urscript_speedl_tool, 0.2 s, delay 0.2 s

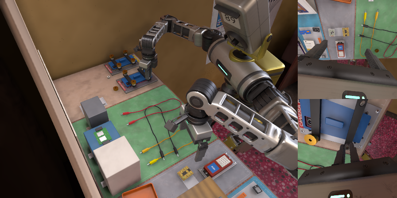R -7 743 903, -1 100 0, 49 0 87, 14. L 127 577 379, 0 100 0, -28 0 96, 110. Base. Camera 794, 0 71 70, 100 1 0

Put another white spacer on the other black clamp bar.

speedl(in_tool([0.000, 0.000, 0.000, 0.00, 0.00, 0.00]), a=5) # right
rq_move(254) # right
speedl(in_tool([0.000, 0.000, 0.000, 0.00, 0.00, 0.00]), a=5) # left
rq_move(0) # left
set_base([0.000, 0.000, 0.00])
